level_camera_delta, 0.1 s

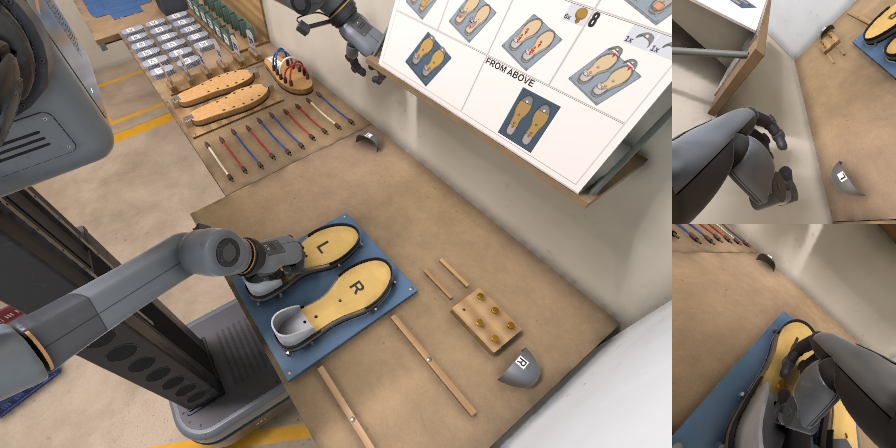R -143 645 374, 0 100 0, 81 0 59, 6, tips 17 30 107, 25 60 109, 6 44 67, -13 41 60. L 54 473 796, 15 98 15, -80 3 60, 12, tips 17 -26 107, 26 -66 109, 6 -44 75, -13 -40 66. Base. Camera 1529, -5 79 60, 100 6 0

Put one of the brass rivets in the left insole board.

R499499500500500500501t500499501i500501500m500500500r500500500 L500500500500500500501t500500500i500500500m500500500r500500500 B500500500
